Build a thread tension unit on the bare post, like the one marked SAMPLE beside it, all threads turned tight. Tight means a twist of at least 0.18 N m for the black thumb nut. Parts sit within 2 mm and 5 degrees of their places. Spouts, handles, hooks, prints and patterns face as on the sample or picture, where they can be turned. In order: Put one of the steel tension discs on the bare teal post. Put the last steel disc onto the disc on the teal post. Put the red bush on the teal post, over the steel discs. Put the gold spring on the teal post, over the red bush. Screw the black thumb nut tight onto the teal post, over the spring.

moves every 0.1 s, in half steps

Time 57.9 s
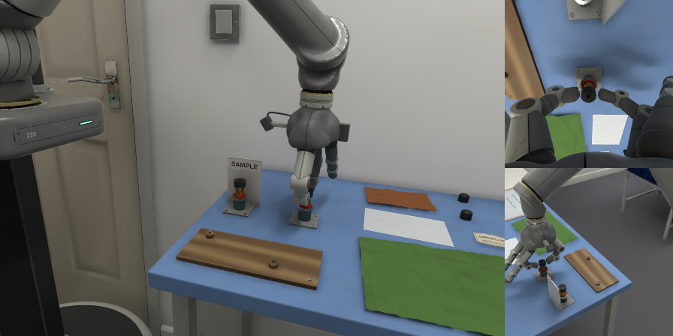C519 R533570403500600500528500596030t500473658i530624657m500526661r470625657e454442400

R500500500500398500500t500504500m500495499
R500500500500418500500t500505500
R498500501500442500500m500495499
R500500500500478500500t500499500m500495500
R500500500500512500500t500499499m500498499
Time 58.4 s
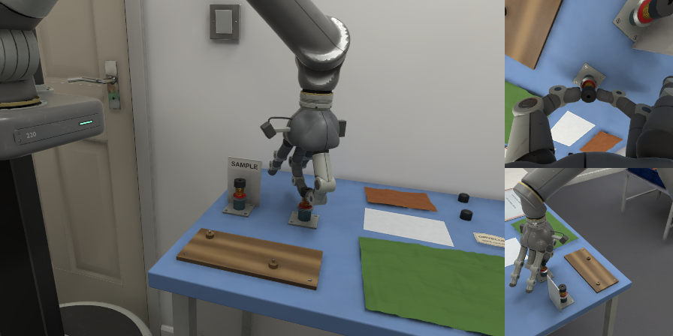C519 R533570403500600500475500597022t500475658i530624657m500521660r470624657e453443394

R500500500500540500500t500502498i500495504m500495497r500496503
R500500500500562500500t500505498i500493506m500493496r500493506
R502500499500584500500t500505498i500493506m500492496r500493506
R502498499500600500500t500506498i500492506m500492497r500492506e502494537
R502498499500604500500i500492506m500491497r500492506
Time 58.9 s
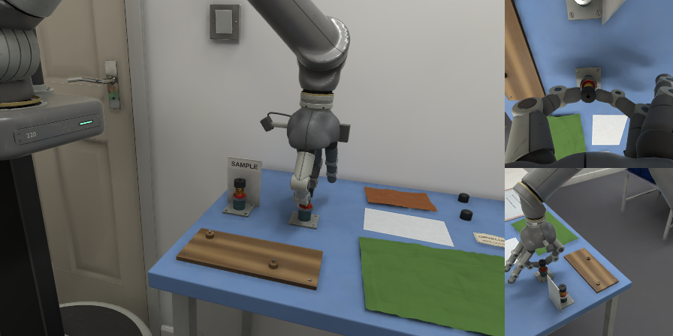C519 R533570403500600500547500588020t500476657i530615665m500519659r470615665e454442401

R500498500500604500500i500492506r500492506
R499498498500606500500t500506498i500492505r500492505
R499500498500606500500i500492505r500492505
R499500498500606500500i500493504r500493504
R499500498500604500500i500492504r500493504
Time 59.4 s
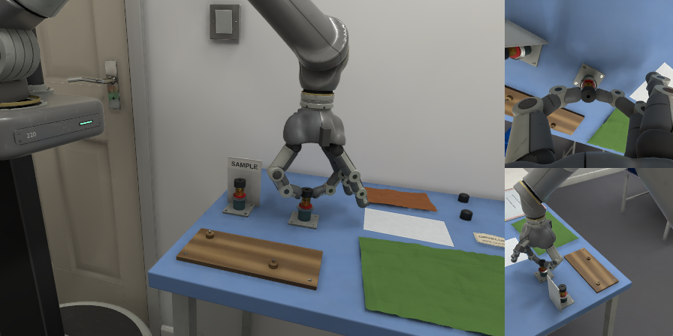C519 R533570402500600500600500506019t500477657i530604672m500519660r470604672e455442410

R499500498500604500500
R499498498500604500500i500494503r500495502
R499500498500604500500i500495502
R499500498500604500500r500497501
R499498498500604500500i500497501r500496502e502508545
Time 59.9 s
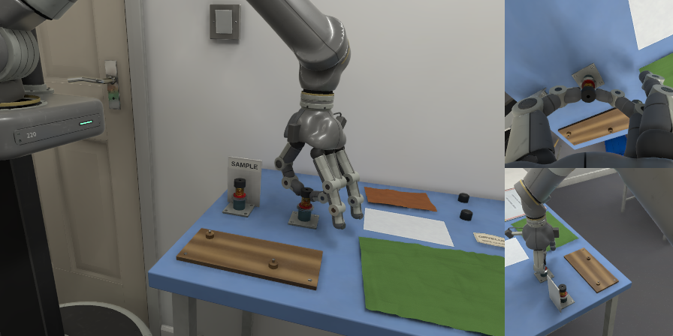C519 R533570402500600500558500419019t500477658i530595676m500519660r470597675e456443420

R499498498500606500500
R500500500500606500500
R499500498500604500500
R498498499498604501500
R498498501498604501500
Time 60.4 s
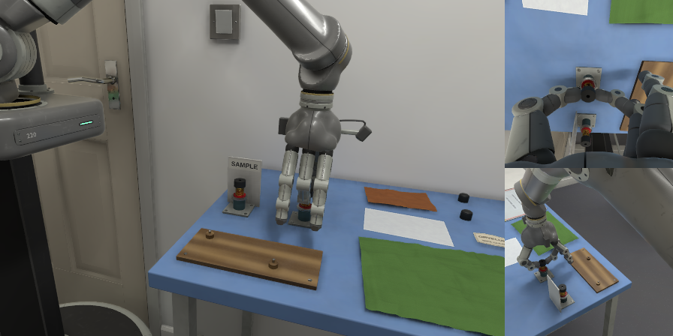C519 R533570402500600500462500408019t500476658i530595676m500519660r470594677e457446432

R500500500500604500500
R500500500500602500500
R500500500500582500500
R500498500499558498500
R500498500500530500500
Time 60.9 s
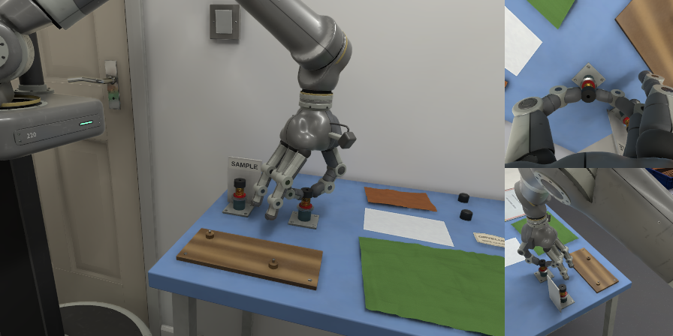C519 R533570402500600500409500460019t500477658i530595676m500519660r470594677e457451441

hold
R499498498500500500500
hold
Rt500504498m500493497
R500500500500494500500t500501499m500498499
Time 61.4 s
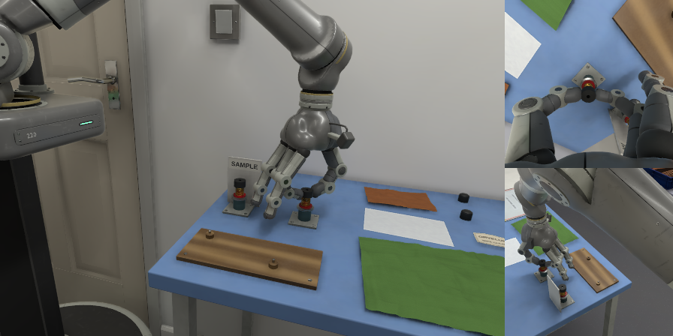C519 R533570402500600500408500460020t500477658i530595676m500520660r470594677e457451442

R500498500500486500500t500499500m500501500
R500498500500468500500t500498500m500502500
R500500500500446500500t500497500m500503500
R499500498500422500500t500496500m500503500
R499500498500402500500
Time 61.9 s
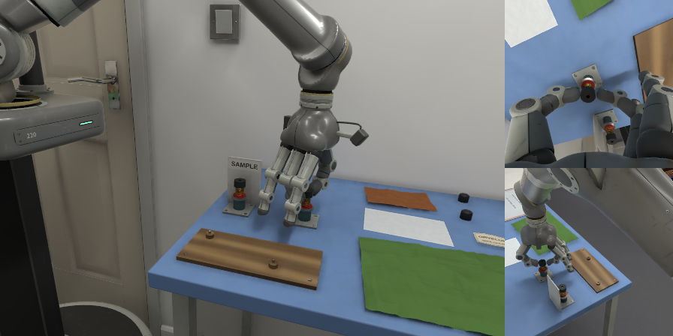C519 R533570402500600500440500420027t500473658i530595676m500523661r470594677e457448437

R500500500500394500500
R501500502500394500500t500499500i500514493m500502500r500514493
R500500500500394500500t500501500i500520489r500517491
R500500500501394502500t500501500i500520488r500517490
R500498500501394502500i500516489r500514490
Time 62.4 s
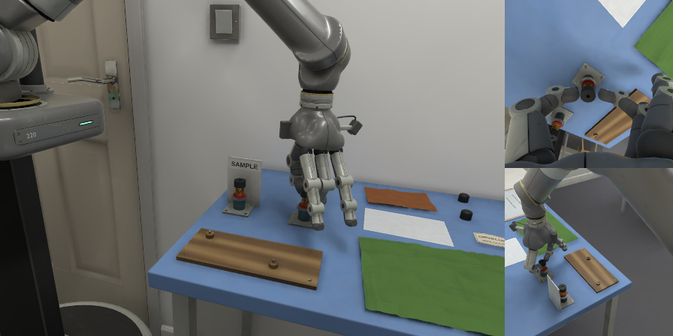C519 R533570402500600500537500407030t500472658i530614665m500526661r470611668e456444425

R500500500502394499500i500511491m500500499r500512490
R500500500502394499500i500507494r500511491
R500498500500394500500i500503497
R501500502500394500500i500503497
R501500502500394500500
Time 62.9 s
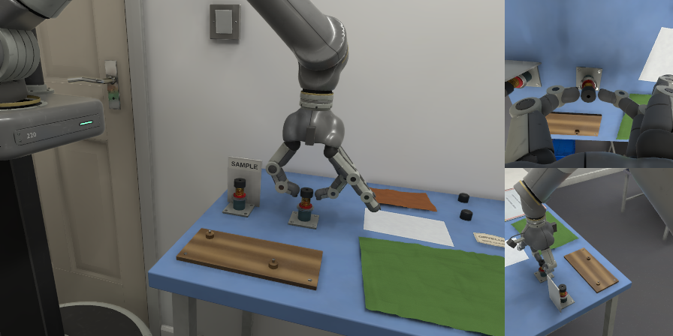C519 R533570402500600500599500484029t500473658i530620661m500525660r470624657e455442414

R500500500500394500500
R500500500500394500500i500503497
R500500500500394500500i500503497
R500500500500394500500i500506494
R498500501500394500500i500507494e499502473
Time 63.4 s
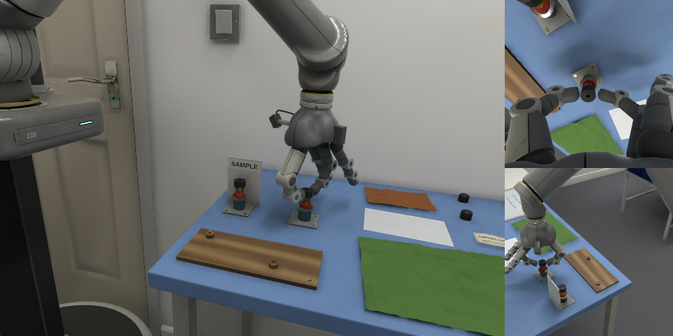C519 R533570403501600500564499577029t500473658i530618663m500525660r470624657e454442404

R498500501500394500500
R498500501498392501500i500504497
R499500498498398501500t500504500i500503497m500496500
R500500500501416502500t500505500m500495500
R500500500501442502500
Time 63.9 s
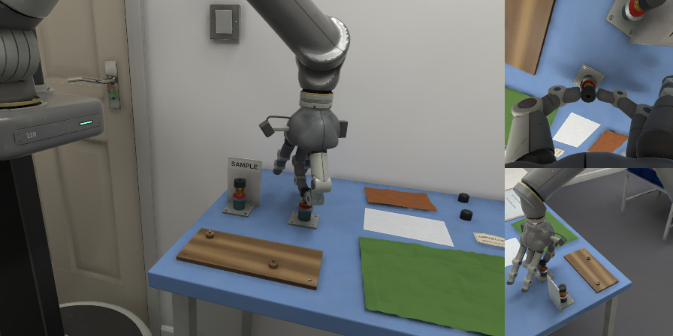C519 R533570402500600500479500598023t500476658i530624657m500522660r470624657e454443396

R500500500500478500500t500499500m500495500
R501500502500512500500t500499499m500498499
R501500502500542500500t500502498i500496504m500495497r500496503
R500500500500562500500t500505498i500493506m500492496r500493506
R499500498500582500500t500505498i500493506r500492506
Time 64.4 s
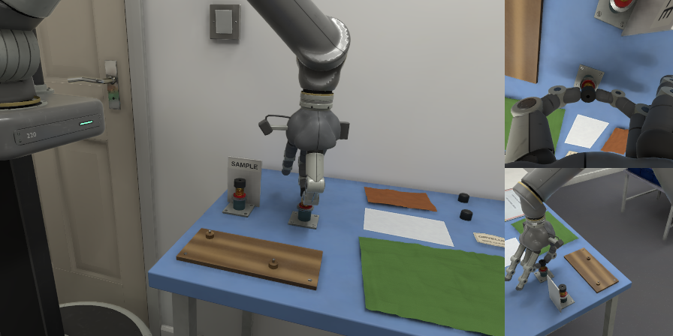C519 R533570403500600500509500600020t500476657i530620661m500520659r470620661e454443397

R502498499500598500500t500506498i500492506m500492497r500492506
R502498499500606500500i500492506m500492497r500492506
R499500498499606498500t500506498i500492506r500492505
R499500498499606498500i500492505m500491497r500492505
R499498498500604500500i500492505r500492505
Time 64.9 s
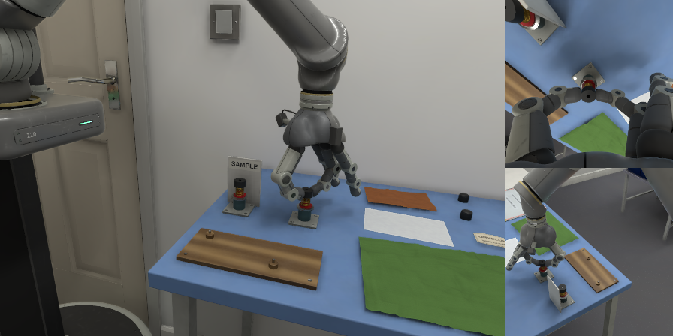C519 R533570402500600500589500545020t500477657i530608669m500520660r470607669e454441406

R500500500500604500500i500492505m500491496r500492505
R500500500500606500500i500492505r500492505
R499500498500604500500i500494503r500492504
R499500498500604500500
R499500498500604500500
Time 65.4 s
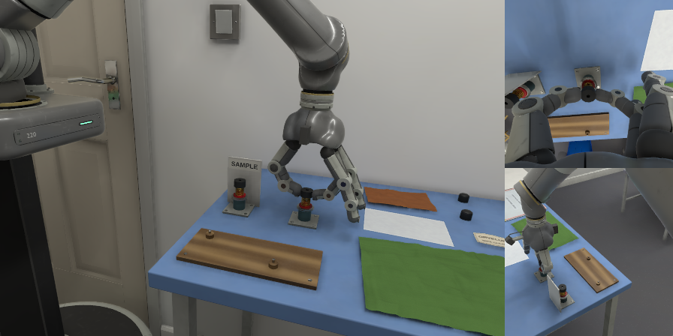C519 R533570402500600500586500448019t500477658i530599675m500519660r470597675e455442416

R499500498500604500500i500497501r500497501
R500500500500606500500e504508545
R499498498500606500500i500496501
R500498500500604500500
R498500499500604500500
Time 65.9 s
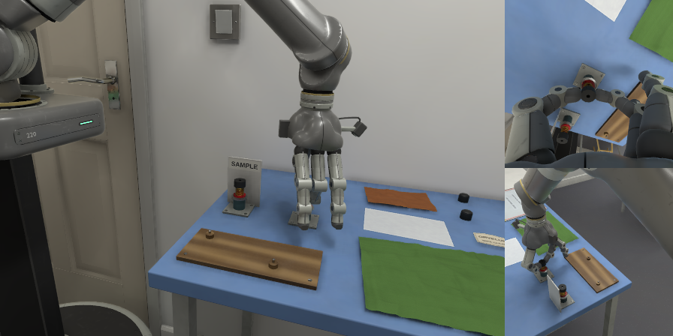C519 R533570402500600500501500400019t500477658i530594676m500519660r470594676e456444427

R498500501500604500500
R500500500500606500500
R500500500500606500500
R498498501500600500500
R498498501500582500500
